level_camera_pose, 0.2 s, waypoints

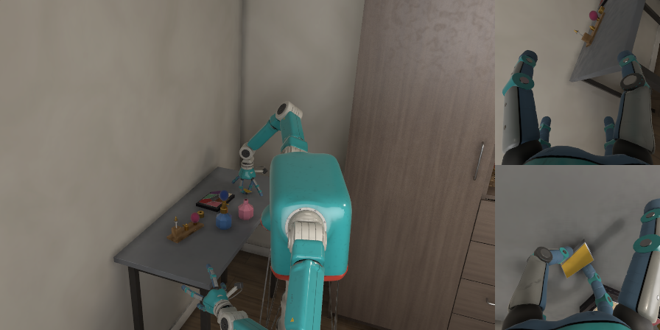R 21 1083 2080, 1 100 1, -68 1 -73, 24, tips 0 -18 124, 95 0 109, 0 19 124, -95 0 109. L -123 1024 1263, -50 7 86, 84 28 46, 126, tips 0 73 123, 73 0 123, 0 -73 123, -73 0 123. Base. Camera 1098, 1 41 91, 100 -2 0
R505771770501600501432501427024t500500500i500500500m500500500r500500500 L469756566450507586584528546126t500500500i500500500m500500500r500500500 B500500500

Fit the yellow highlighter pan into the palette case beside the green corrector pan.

R505770770501600501432501427009t500505498i496500503m500493497r504500503
